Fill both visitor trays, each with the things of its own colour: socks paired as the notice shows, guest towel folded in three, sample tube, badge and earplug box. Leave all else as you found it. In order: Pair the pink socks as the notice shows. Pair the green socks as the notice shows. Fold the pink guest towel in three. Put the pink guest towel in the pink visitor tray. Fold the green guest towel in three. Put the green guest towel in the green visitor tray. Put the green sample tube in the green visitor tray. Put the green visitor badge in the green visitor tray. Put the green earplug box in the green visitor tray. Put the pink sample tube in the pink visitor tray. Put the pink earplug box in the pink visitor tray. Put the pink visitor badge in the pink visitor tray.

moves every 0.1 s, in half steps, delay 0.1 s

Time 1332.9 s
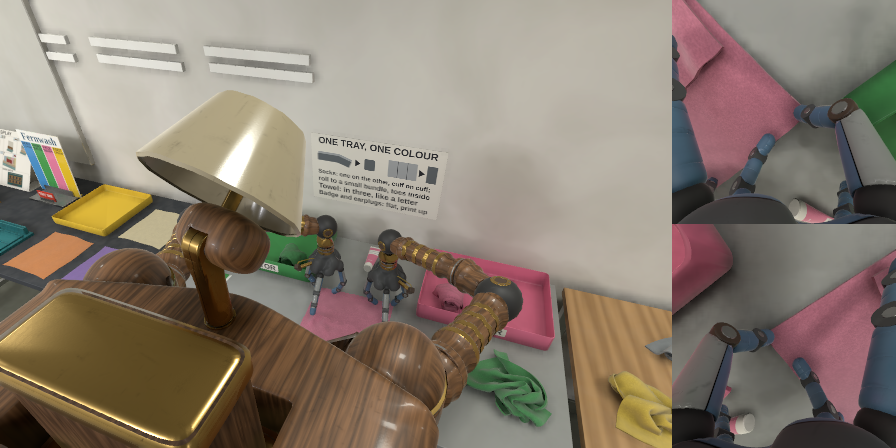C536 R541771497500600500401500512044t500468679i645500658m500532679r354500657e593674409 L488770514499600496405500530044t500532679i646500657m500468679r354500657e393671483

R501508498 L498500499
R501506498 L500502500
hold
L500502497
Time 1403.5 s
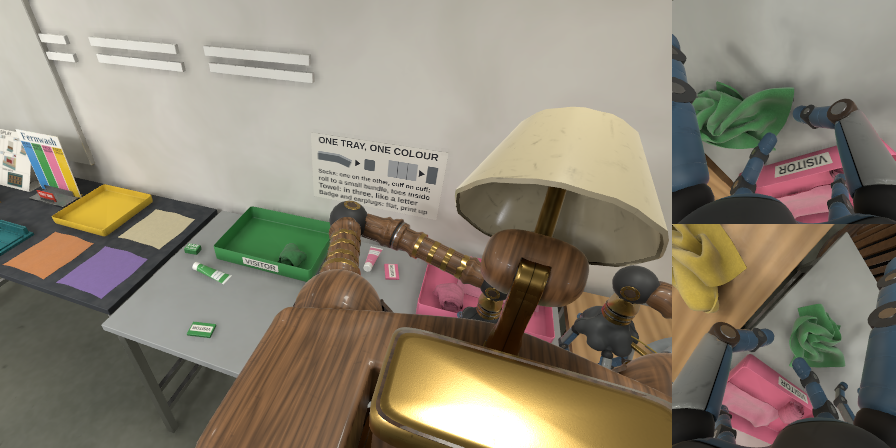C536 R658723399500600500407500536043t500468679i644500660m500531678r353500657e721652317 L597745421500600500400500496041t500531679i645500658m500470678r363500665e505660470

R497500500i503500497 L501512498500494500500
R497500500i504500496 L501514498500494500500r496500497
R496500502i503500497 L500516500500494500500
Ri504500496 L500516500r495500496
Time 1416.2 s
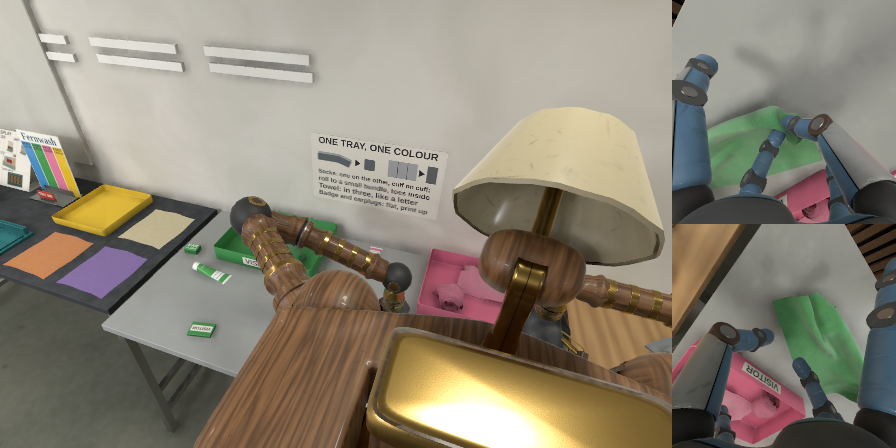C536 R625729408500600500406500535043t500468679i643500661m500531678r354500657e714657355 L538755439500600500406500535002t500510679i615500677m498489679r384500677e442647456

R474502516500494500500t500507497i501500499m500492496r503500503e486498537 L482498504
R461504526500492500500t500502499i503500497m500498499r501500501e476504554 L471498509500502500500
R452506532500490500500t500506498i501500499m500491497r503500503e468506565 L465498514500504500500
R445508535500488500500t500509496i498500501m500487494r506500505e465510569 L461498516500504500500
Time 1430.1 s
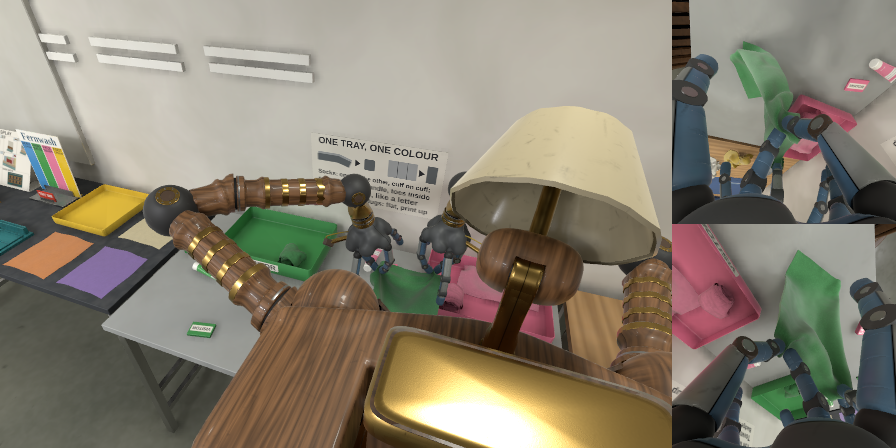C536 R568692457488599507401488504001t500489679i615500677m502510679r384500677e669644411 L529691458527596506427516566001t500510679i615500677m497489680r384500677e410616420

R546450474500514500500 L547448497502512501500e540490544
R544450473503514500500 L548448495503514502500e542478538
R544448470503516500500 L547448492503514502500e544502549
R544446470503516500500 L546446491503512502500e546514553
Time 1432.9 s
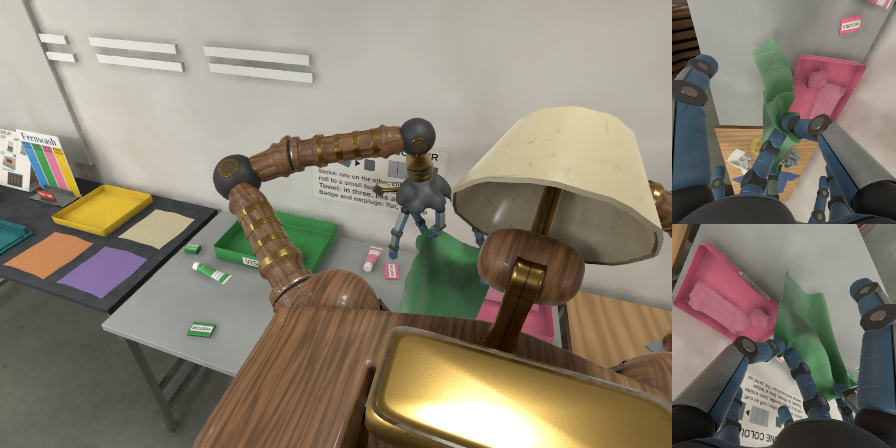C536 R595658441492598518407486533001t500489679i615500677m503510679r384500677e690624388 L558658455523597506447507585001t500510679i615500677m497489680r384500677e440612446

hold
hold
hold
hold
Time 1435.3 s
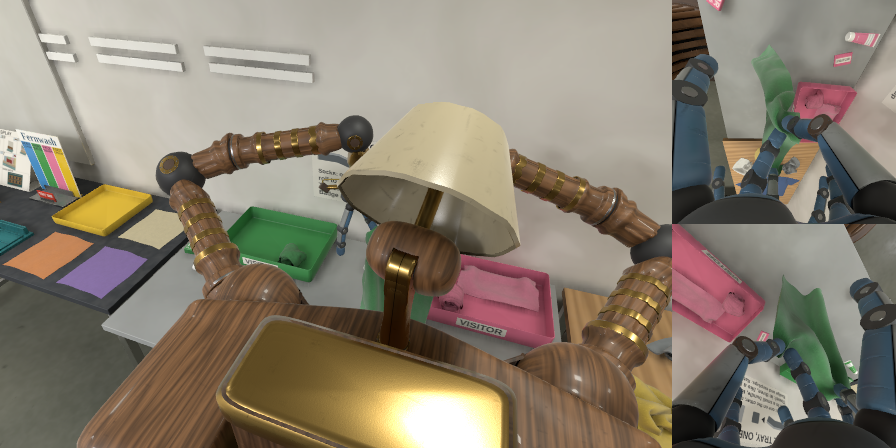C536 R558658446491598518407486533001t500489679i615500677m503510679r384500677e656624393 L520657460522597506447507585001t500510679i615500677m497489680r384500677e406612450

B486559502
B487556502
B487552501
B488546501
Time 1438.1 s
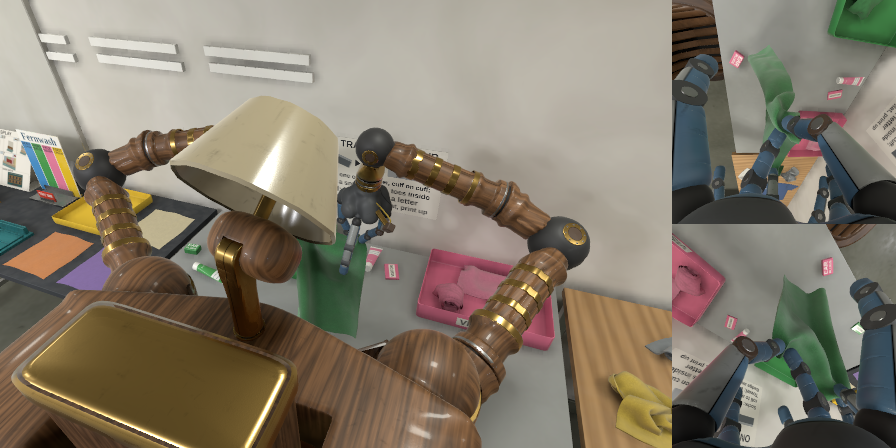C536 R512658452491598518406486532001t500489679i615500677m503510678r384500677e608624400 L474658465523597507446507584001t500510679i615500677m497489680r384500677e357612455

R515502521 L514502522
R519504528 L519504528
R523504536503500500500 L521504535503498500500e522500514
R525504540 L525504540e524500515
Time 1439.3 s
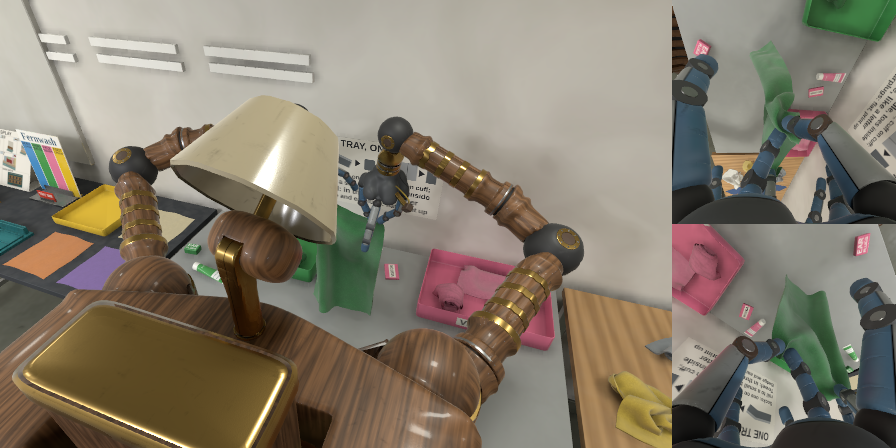C536 R527662478492598520406486532001t500488679i615500677m503510678r384500677e608630401 L489661492523597508445506583001t500510679i615500677m497489680r384500677e372615464

R527504542 L526504543504498498500e533508516
R527504542504502498500 L526504543504498498500e533510516
R526504543 L526504543e533512516
R526504543 L526504543e537512517
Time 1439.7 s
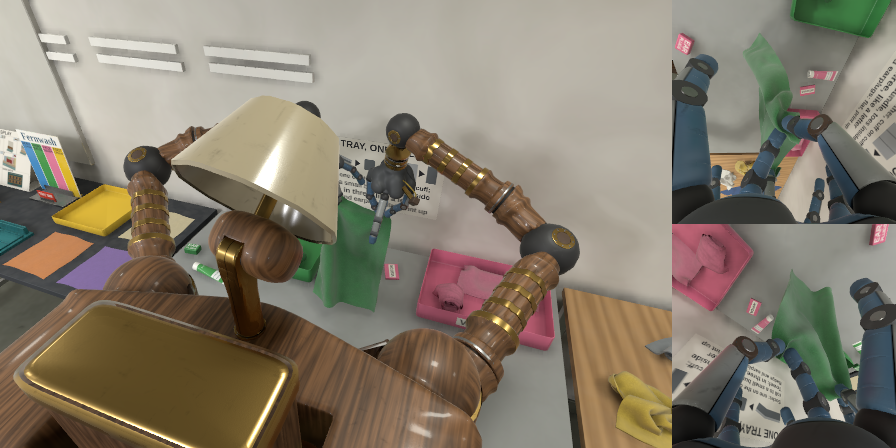C536 R533663488493597521407486533001t500488679i615500677m503510678r384500677e607631403 L495663502524597510443506582001t500510679i615500677m497489679r384500677e379616468

R527504542503500500500 L526504543503498500500e538510515
R527504542 L526504543504498498500e537510514
R527504542504502498500 L526504543e537512514
R526504543 L524504542503498500500e539512514
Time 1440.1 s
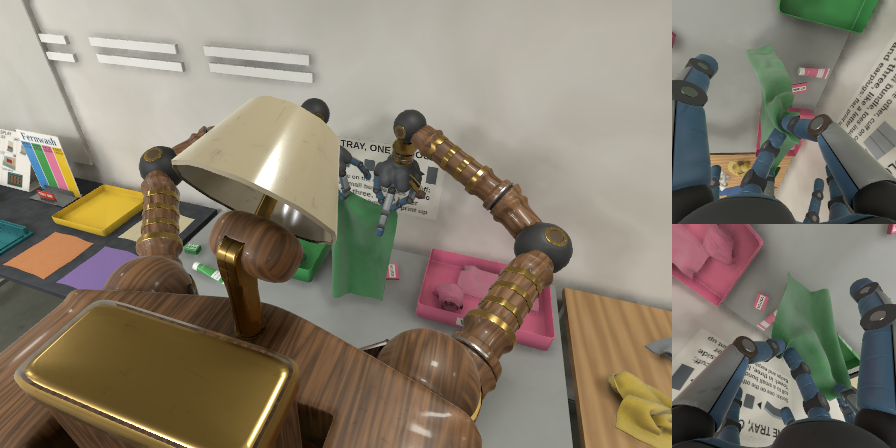C536 R539665498493597522407486533001t500488679i615500677m503510678r384500677e605632405 L501664513524596511443505582001t500510679i615500677m497489679r384500677e387618471

R524502542 L526504543503498500500e542512513
R524504542 L526504543e542512513
R523504536504500498500 L522502538503498500500e539510511
R518502530 L518502530e531512508
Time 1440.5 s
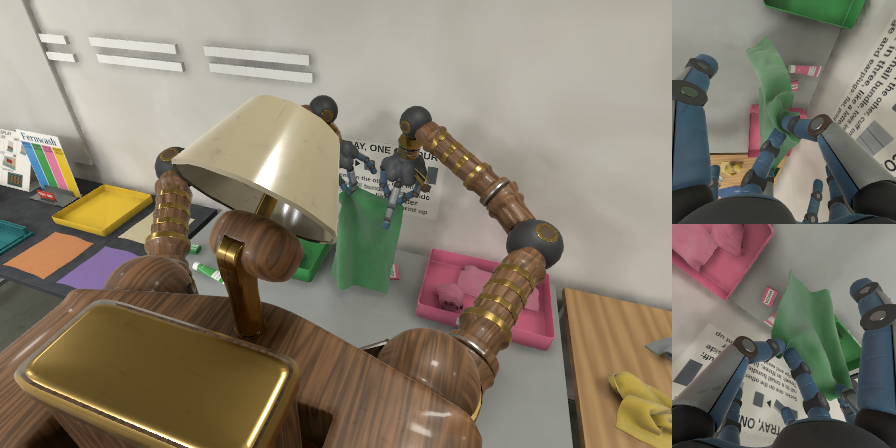C536 R545666509494597523407486534001t500488679i615500677m503510678r384500677e602632408 L507666523524596511442505581001t500510679i615500677m497489679r384500677e395620473

R515500521 L512502521502498497500e523510506
R509498514 L511500513
R504498505 L504498505
hold
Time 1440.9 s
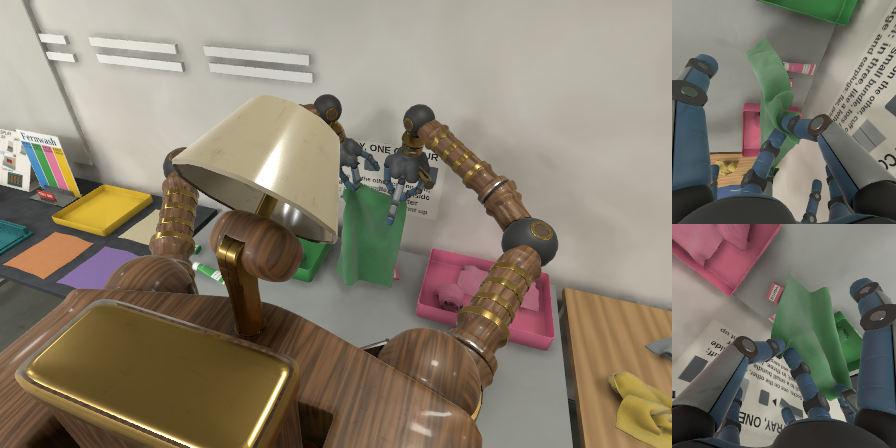C536 R548666514494597524407486533001t500488679i615500677m503510678r384500677e600632410 L510666528525596512441505581001t500510679i615500677m497489679r384500677e400621474

hold
hold
hold
hold
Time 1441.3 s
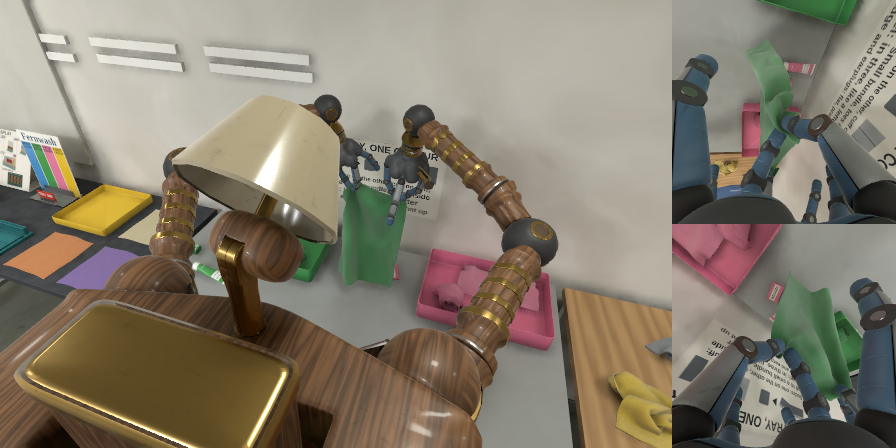C536 R548666514494597524407486533001t500488679i615500677m503510678r384500677e600632410 L510666528525596513441505581001t500510679i615500677m497489679r384500677e400621474

R497498498 L497498498
hold
hold
hold
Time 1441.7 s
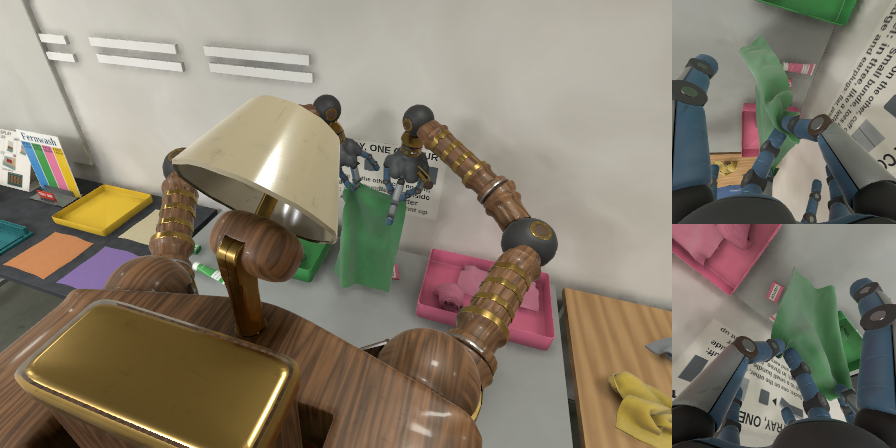C536 R548666514494597524407486533001t500488679i615500677m503510678r384500677e600632410 L509666528525596513441505581001t500510679i615500677m497489679r384500677e399621474

hold
hold
hold
hold
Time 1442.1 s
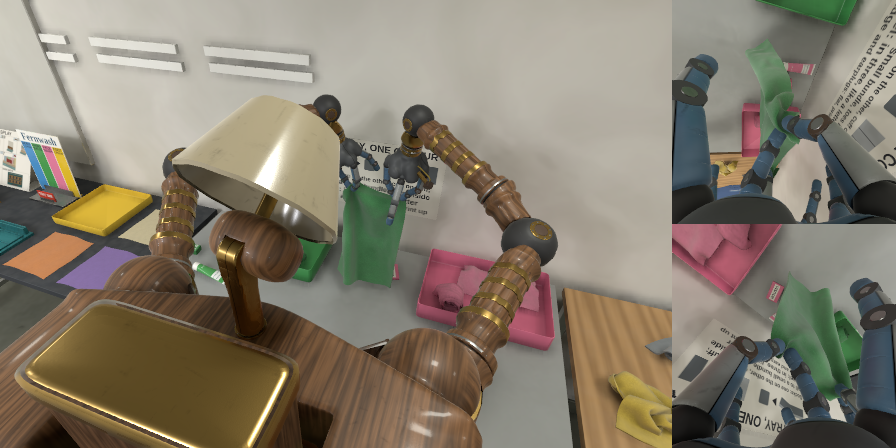C536 R548666514494597524407486533001t500488679i615500677m503510678r384500677e600632410 L509666528525596513441505581001t500510679i615500677m497489679r384500677e399621474

hold
hold
hold
hold
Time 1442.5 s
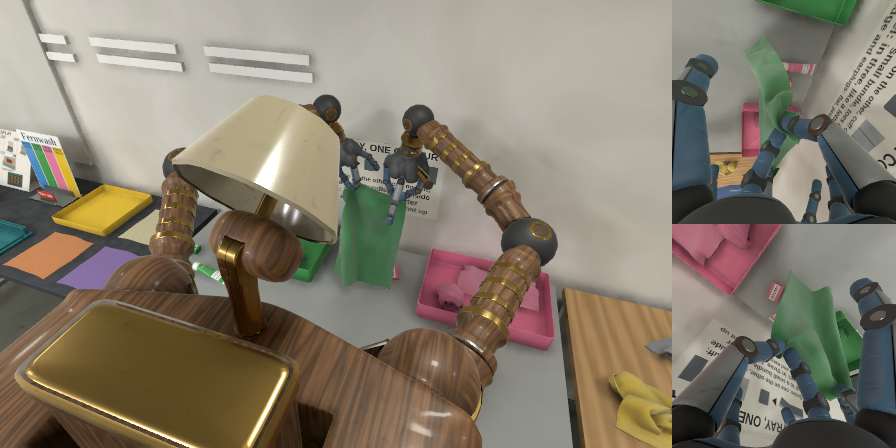C536 R548666514494597524407486533001t500488679i615500677m503510678r384500677e600632410 L509666528525596513441505581001t500510679i615500677m497489679r384500677e399621474

hold
hold
hold
hold
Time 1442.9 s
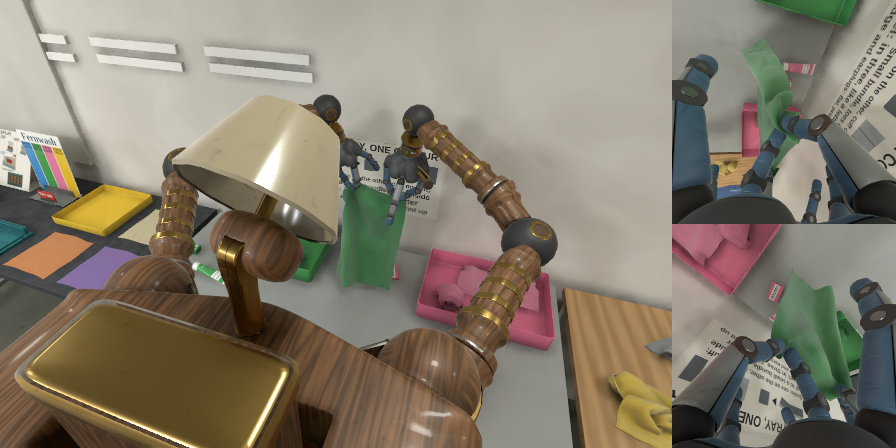C536 R548666514494597524407486533001t500488679i615500677m503509678r384500677e600632410 L509666528525596513441505581001t500510679i615500677m497489679r384500677e399621474

hold
hold
hold
hold
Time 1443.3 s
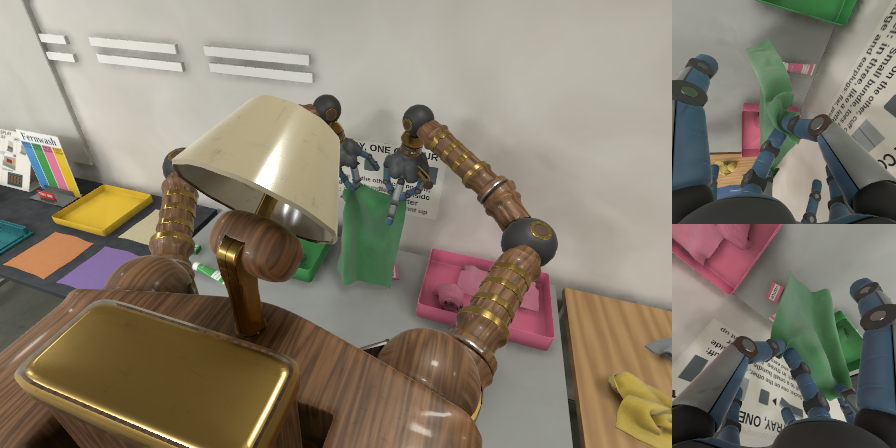C536 R548666514494597524407486533001t500488679i615500677m503509678r384500677e600632410 L509666528525596513441505581001t500510679i615500677m497489679r384500677e399621474

hold
hold
hold
hold
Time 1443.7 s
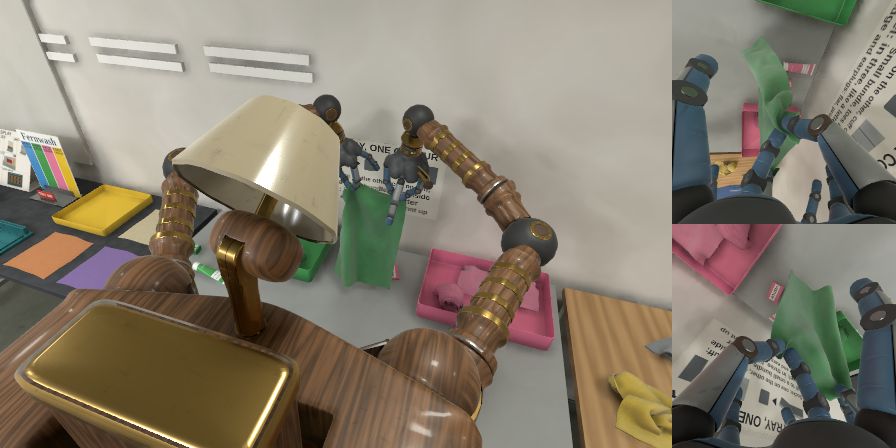C536 R548666514494597524407486533001t500488679i615500677m503509678r384500677e600632410 L509666528525596513441505581001t500510679i615500677m497489679r384500677e399621474

hold
hold
hold
hold
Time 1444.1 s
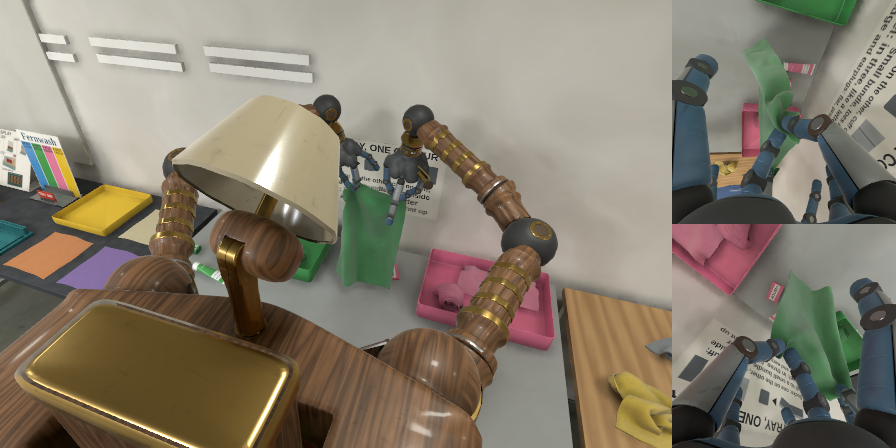C536 R548666514494597524407486533001t500488679i615500677m503509678r384500677e600632410 L509666528525596513441505581001t500510679i615500677m497489679r384500677e399621474

hold
R497504493 L497502493
R497510488 L495508489499498502500
R496518485 L495516484
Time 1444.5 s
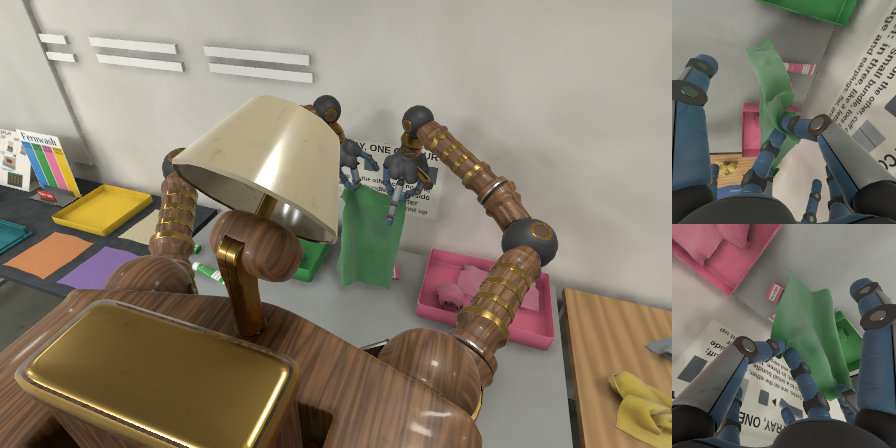C536 R547667513494597524407486533001t500488679i615500677m503509678r384500677e600633410 L509667528525596513441505581001t500510679i615500677m497489679r384500677e399621474

R496522482499502502500 L494522481
R493528475 L492528477499498502500
R491530471499500502500e513518492 L490530473497496500500
R489530470 L488530469
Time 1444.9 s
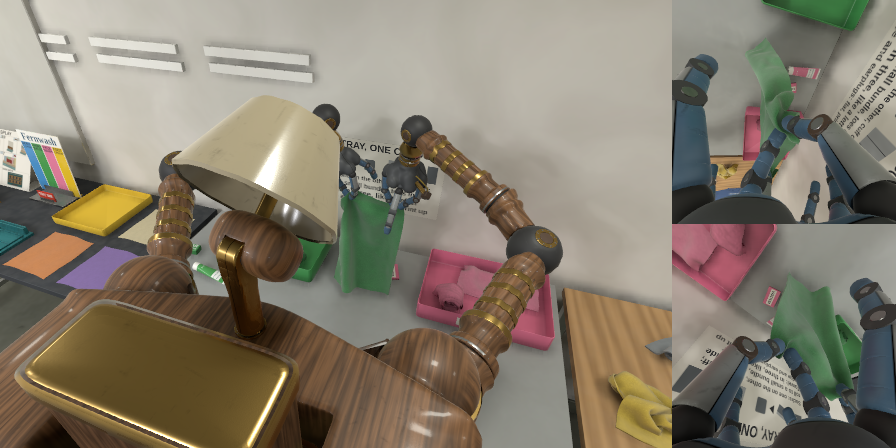C536 R546673509494597524407486534001t500488679i615500677m503509678r384500677e603636408 L508673523524596512440505580001t500510679i615500677m497489679r384500677e396623474

R489526467497500500500 L486528468497498500500e483512500
R487526466 L488526469
R489524467496500502500 L488524469496500502500
R491526469 L489524467
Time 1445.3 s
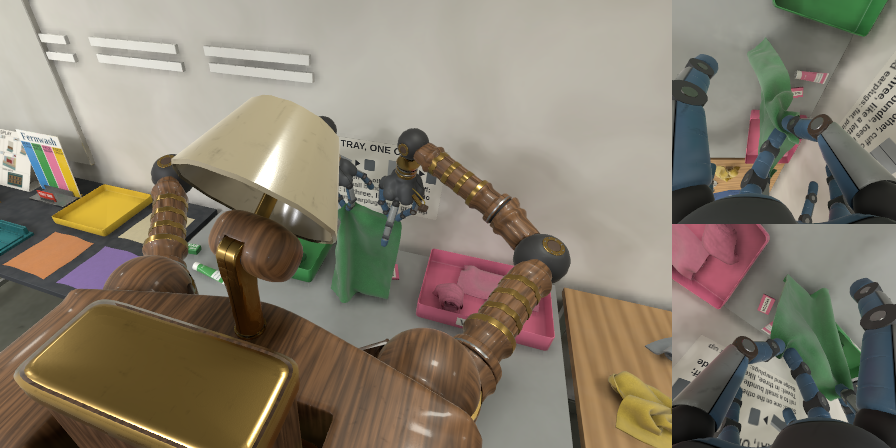C536 R543680502494597523407486534001t500488679i615500677m503509678r384500677e606640405 L505680517524596511438506579001t500510679i615500677m497489680r384500677e391625474

R489526467 L489524467497500500500
R487524466497498500500 L487524466497500500500
R487522466496498502500e506514495 L486524465496500502500e488510499
R487524466496500502500 L489522465e491506499
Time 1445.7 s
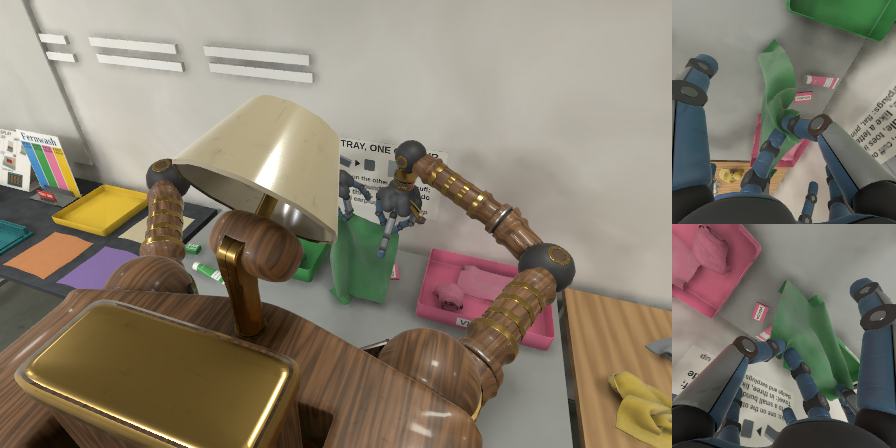C536 R541685496493598521407486534001t500488679i615500677m503509678r384500677e609644403 L502685510523597509438507578001t500510679i615500677m497489680r384500677e387628474

R489524465 L489522465497500500500e488510499
R489522465497500500500 L487524466497500500500
R489522465496500502500 L486522465496500502500
R487522463 L487522463
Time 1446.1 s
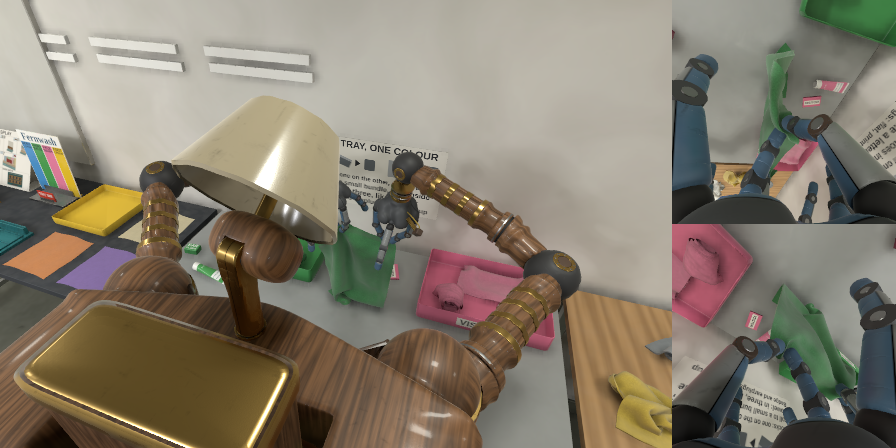C536 R538691488492598519407486535001t500488679i615500677m503509678r384500677e612647400 L499691503522597507438508578001t500510679i615500677m497489680r384500677e383629473

R487522463497498500500 L487522463497500500500
R487520463497498500500 L487520463497500500500
R485520462496500502500e505512494 L488520462496500502500e491506499
R485520462 L486520461496500502500
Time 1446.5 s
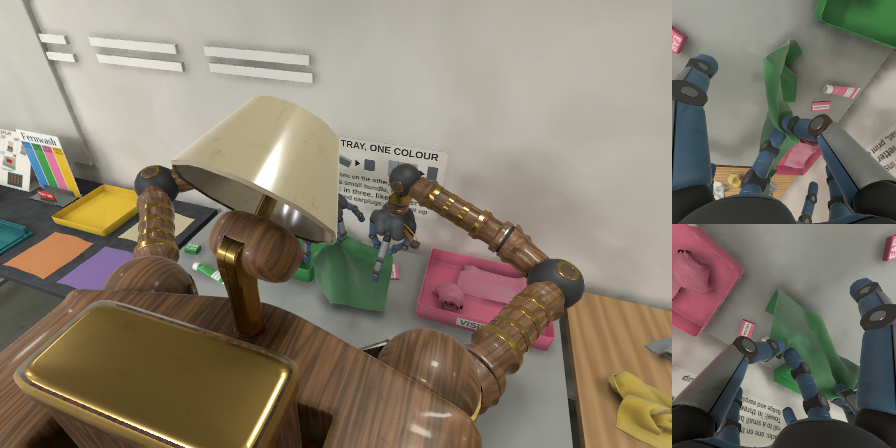C536 R535696480491598517407485534001t500488679i615500677m503509678r384500677e614651398 L496696495522597505438509578001t500510679i615500677m497489680r384500677e379632472

R486520461497500500500 L486518461
R486520461497500500500 L486518461497500500500
R486518461496500502500 L485518459
R486516461 L484518461496500502500e490506497
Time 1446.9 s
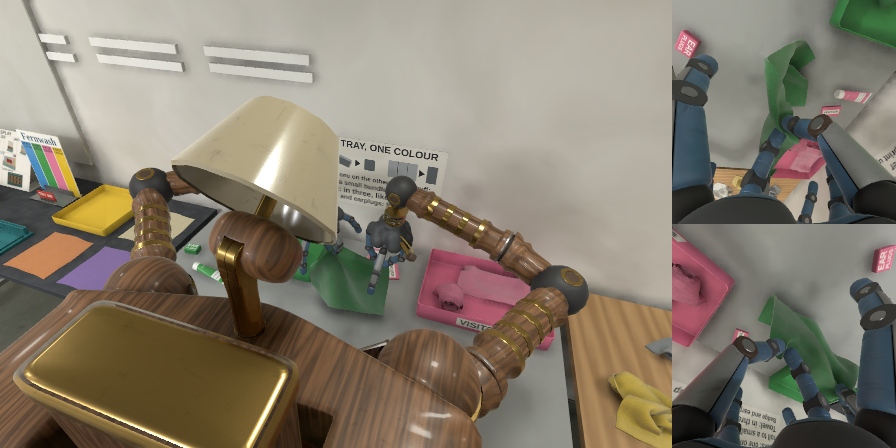C536 R532701472490598516407486535001t500488679i615500677m503509678r384500677e616653396 L493701487521598504438511577001t500510679i615500677m497489680r384500677e375633471

R485516459497500500500 L485516459e490506497
R486516458497498500500 L486514458497500500500e490510497
R484516457496498502500 L486514458496498499500e488508496
R484514457496500502500 L486514458496500502500
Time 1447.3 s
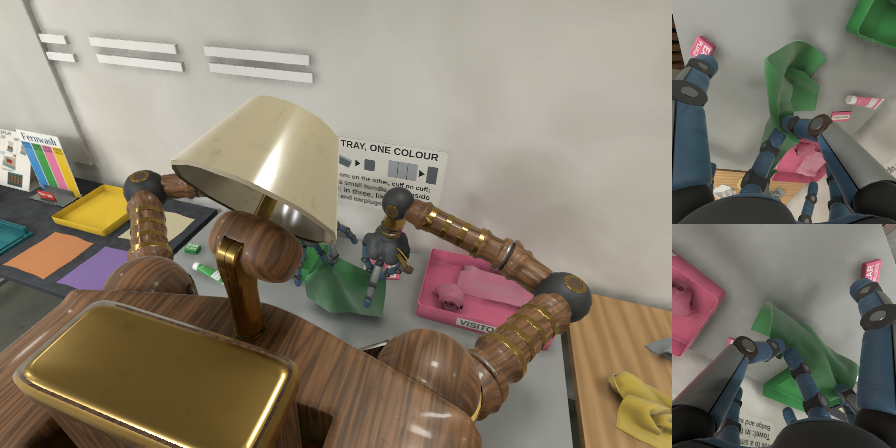C536 R529705463490598514407485534001t500488679i615500677m503509678r384500677e618656394 L490705478521598502437512577001t500510679i615500677m497489680r384500677e372634470

R484512457e505506494 L484514457496500502500
R484512457497500500500 L484512457
R484510457 L484510457497500500500
R486508461496500502500 L485508459e492500497
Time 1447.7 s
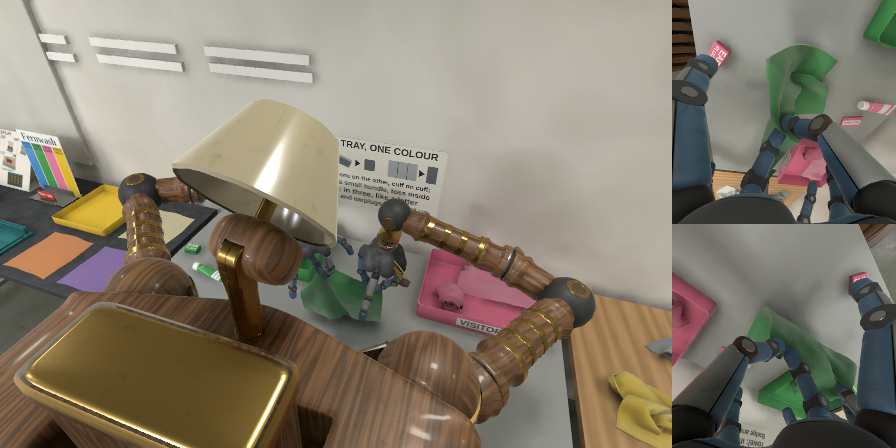C536 R525708454489599512407485535001t500488679i615500677m503509678r384500677e619658392 L487708469520598500437513576001t500510679i615500677m497489680r384500677e369636469

R487508466 L487508466497500500500
R490506473497498500500 L492504474
R494504481 L494504481497500500500
R497500490
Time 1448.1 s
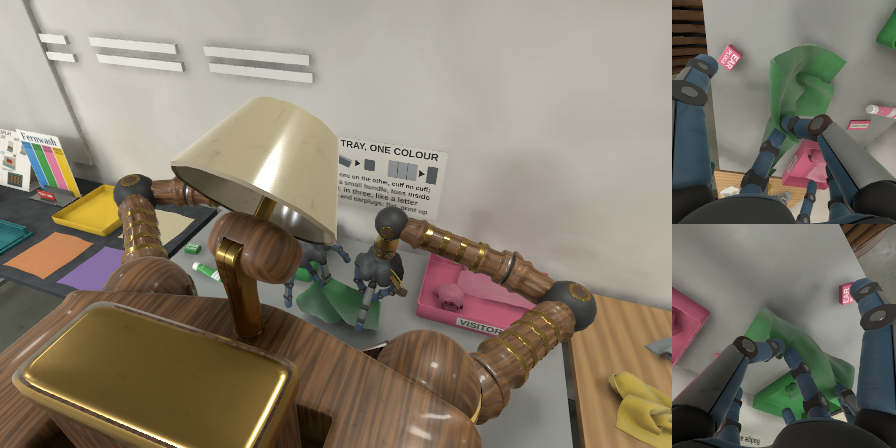C536 R523710448488599510407485535001t500488679i615500677m503509678r384500677e620660391 L484709462520598499437514576001t500510679i615500677m497489680r384500677e366636468

L499500494499500502500
hold
L500498497
hold
hold
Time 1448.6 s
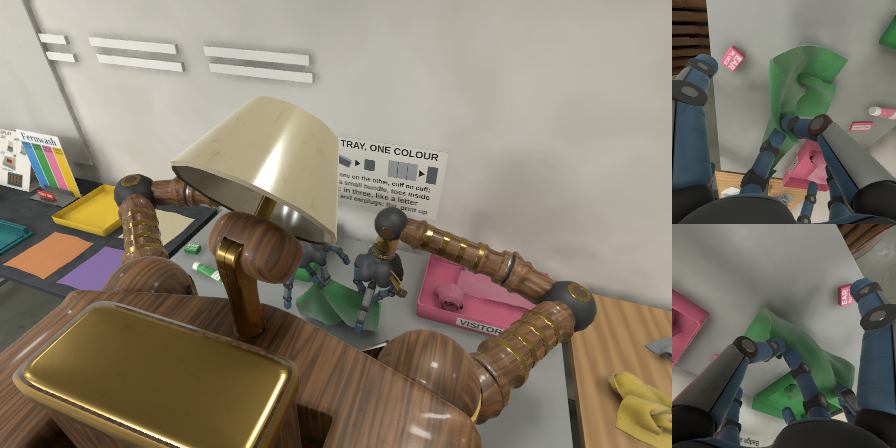C536 R522710447488599510407486535001t500488679i615500677m503509678r384500677e620660391 L484710461519598498436514576001t500510679i615500677m497489680r384500677e366636468

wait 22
R497504490 L497504490
R494512481 L495512484
R492520474 L492520477
R491528471 L491526471
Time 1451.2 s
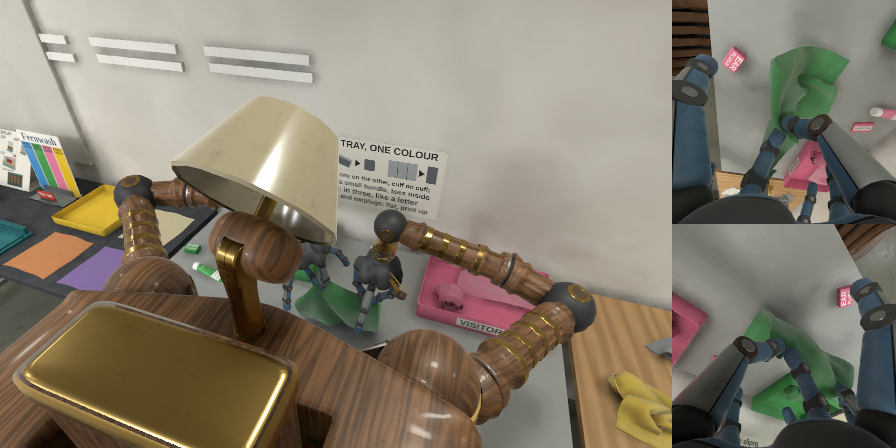C536 R522711445488599510407486535001t500488679i615500677m503509678r384500677e620661390 L483711460519598498436514576001t500510679i615500677m497489680r384500677e366637468

R491534469 L489534467e497514500
R489540467497500500500 L489540467499498502500e496514502
R489540470 L489542470
R492542474 L492542474
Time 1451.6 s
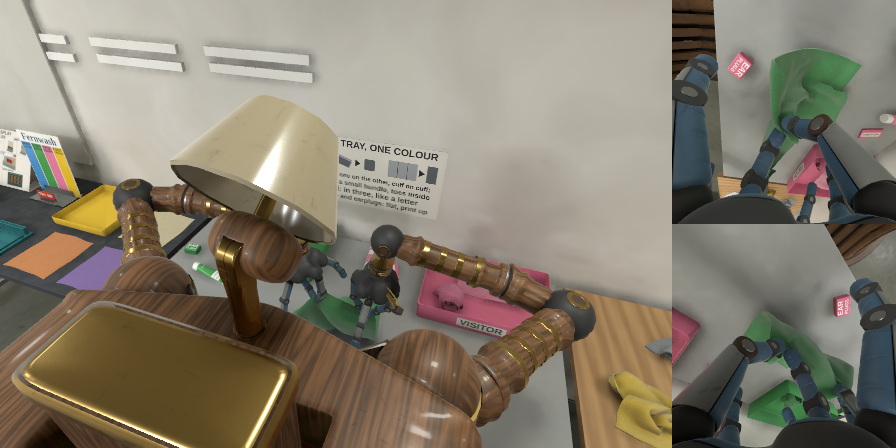C536 R519719439488599509407486535001t500488679i615500677m503509678r384500677e620666389 L481719454519598498436514575001t500510679i615500677m497489680r384500677e365640468

R494542478e500522493 L492540480500498500500
R494542481 L494540481
R496540485 L495542484499498502500
R498540489 L497542490
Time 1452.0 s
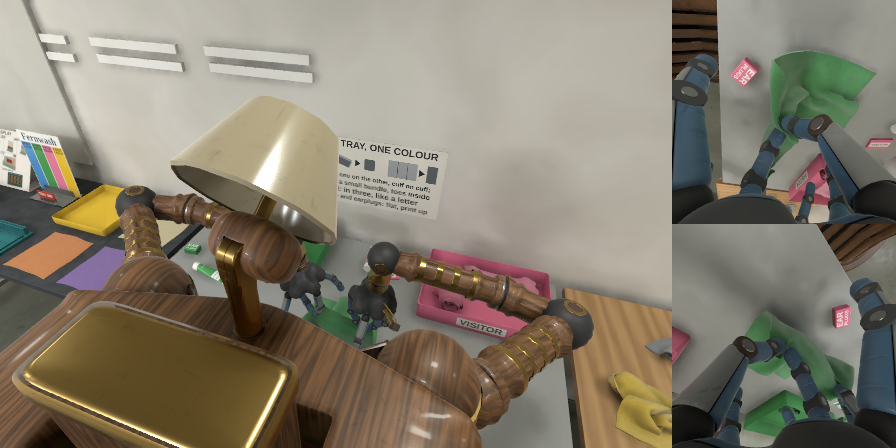C536 R518729434488599509407486535001t500488679i615500677m503509678r384500677e621671387 L479729449519598498435514575001t500510679i615500677m497489680r384500677e364646468

R499542492498500499500 L499542494e509522504
R499542494 L499542494
R501542498 L498542499500498503500
R502542504497500500500 L502542504498498503500
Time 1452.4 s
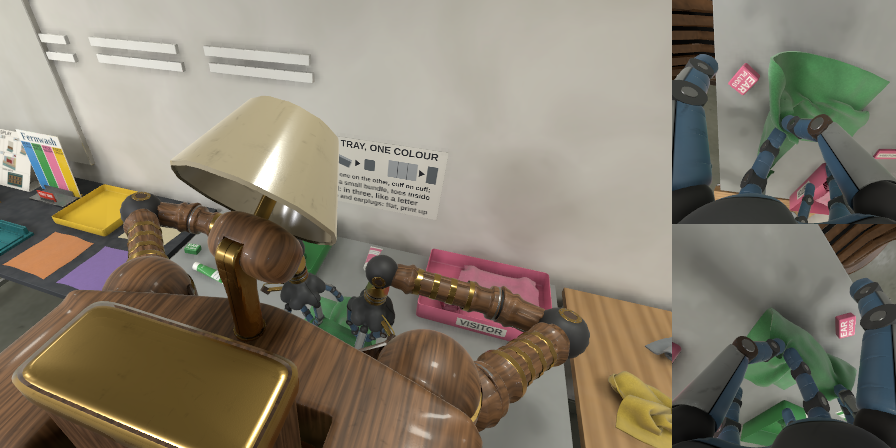C536 R517738433489599508407487535001t500488679i615500677m503509678r384500677e620677386 L479738448518598497435514574001t500510679i615500677m497489680r384500677e366651469

R505542511 L506542512498500503500
R509544519497500500500e496514499 L508542520
R511540523496500499500 L508540523499500502500
R511536525 L508536526499500502500
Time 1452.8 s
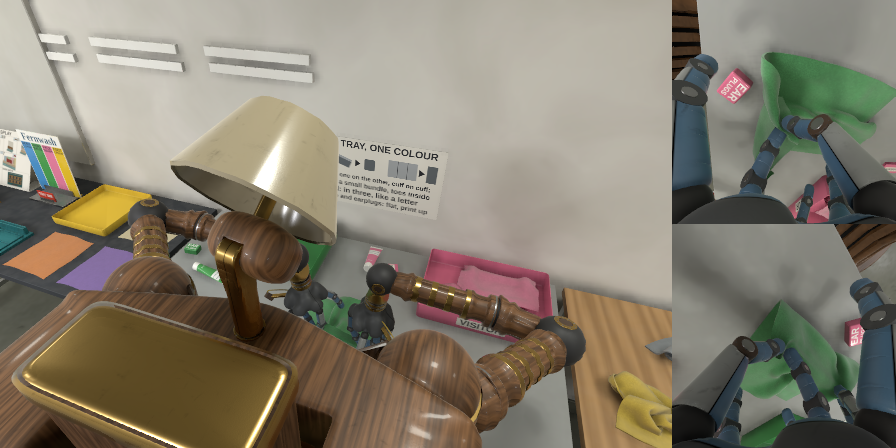C536 R519748436488599506407487535001t500488679i615500677m503509678r384500677e619682385 L480748451516599496434514574001t500510679i615500677m497489680r384500677e368657470

R511532530 L512530528500500503500
R511528530500500497500 L513526529e523508509
R512522528 L511522530502500501500
R510516527 L509516529502500501500
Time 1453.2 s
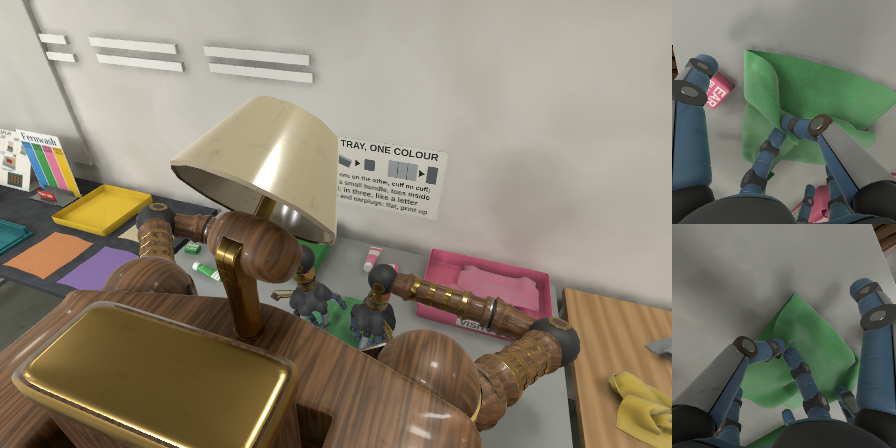C536 R521756442489599503407489535001t500488679i615500677m503509678r384500677e618684386 L482756457514599495434513574001t500510679i615500677m497489680r384500677e372661472

R508510520 L508510520
R507506515501502498500 L505506514502500501500
R503502507 L503502507
R502500501
